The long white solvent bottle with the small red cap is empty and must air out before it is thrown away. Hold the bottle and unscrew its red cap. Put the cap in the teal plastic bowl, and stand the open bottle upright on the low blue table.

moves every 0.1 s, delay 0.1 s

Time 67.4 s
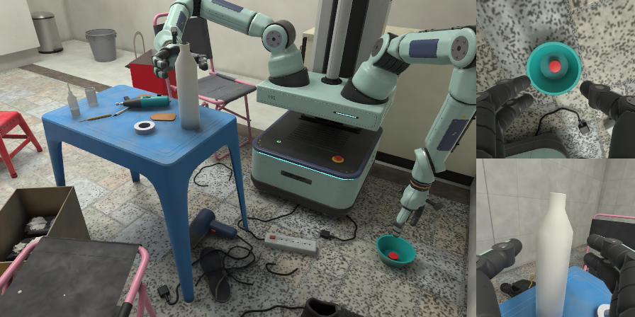C533 R460579491533499405405500467095t500438676i515555678m485555678e452554643 L650710465500600500426500432071t500548676i515454678m485454678e646552455

R488492535t500502500
R492494523t500503500
R496497511t500502500
hold
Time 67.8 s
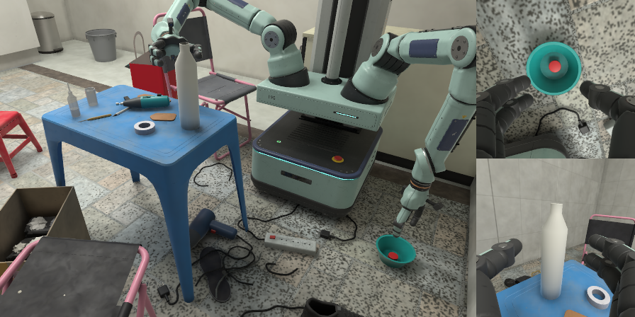C533 R454575509532499405405500468097t500439677i515558678m485558678e460546653 L650710465500600500426500432071t500548676i515454678m485454678e646552455

hold
hold
hold
R500500500
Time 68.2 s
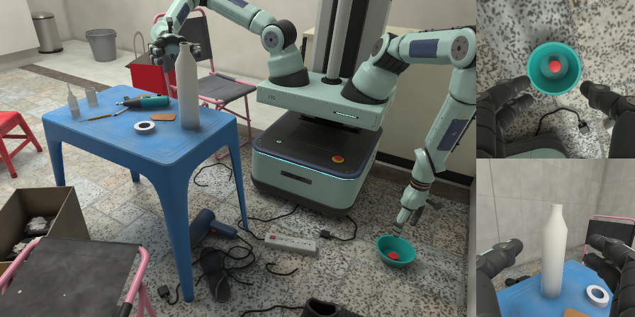C533 R454575510533499406406500467096t500440676i515558678m485558678e460546654 L650710465500600500426500432071t500548676i515454678m485454678e646552455

hold
hold
hold
hold
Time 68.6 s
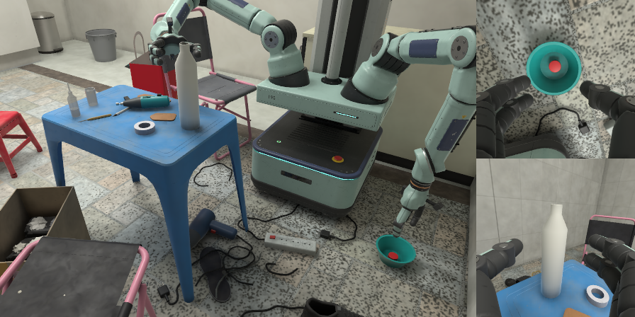C533 R454575510533499406406500467096t500440676i515558678m485558678e460546654 L650710465500600500426500432071t500548676i515454678m485454678e646552455

done
